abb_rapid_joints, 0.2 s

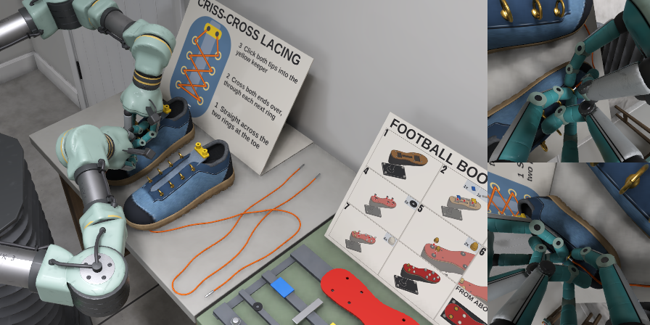R joints 81 28 -79 125 -143 72 49, 465 69 87, 37 65 -66, -70 -28 -66, 19, tips 0 24 111, 12 7 147, -12 7 147. L joints 102 24 -97 84 -97 112 -120, 476 81 91, -32 -12 -94, -75 -58 33, 10, tips 0 -28 102, 5 1 143, -6 1 143. Torso joints 202. Base. Camera 461 -954 1000, 18 69 -70, 97 -26 0
T_ROB_R: MoveAbsJ [80.6,27.8,-79.0,125.2,-143.4,72.0,49.2], vmax, fine, tool0;
T_ROB_R: g_MoveTo 18.6;
T_ROB_R: Set_thumb [0.0,24.3,111.5];
T_ROB_R: Set_index [11.9,7.0,146.8];
T_ROB_R: Set_middle [-12.0,6.9,147.0];
T_ROB_L: MoveAbsJ [101.7,23.6,-96.6,84.3,-96.6,112.5,-119.7], vmax, fine, tool0;
T_ROB_L: g_MoveTo 9.9;
T_ROB_L: Set_thumb [0.0,-27.9,102.4];
T_ROB_L: Set_index [5.0,1.0,143.1];
T_ROB_L: Set_middle [-5.8,1.4,143.3];
Set_torso [202.3];
Set_base [0.0,0.0,0.0];

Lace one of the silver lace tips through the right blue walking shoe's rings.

T_ROB_R: g_MoveTo 16.3;
T_ROB_R: Set_thumb [0.0,24.3,113.5];
T_ROB_R: Set_index [10.2,4.3,144.9];
T_ROB_R: Set_middle [-11.2,6.6,146.8];
T_ROB_L: MoveAbsJ [101.8,23.6,-96.6,84.2,-96.6,112.5,-119.8], vmax, fine, tool0;
T_ROB_L: g_MoveTo 17.0;
T_ROB_L: Set_thumb [0.0,-27.9,102.3];
T_ROB_L: Set_index [-10.9,4.6,132.9];
T_ROB_L: Set_middle [10.2,1.9,134.1];
Set_base [0.0,-0.1,0.0];
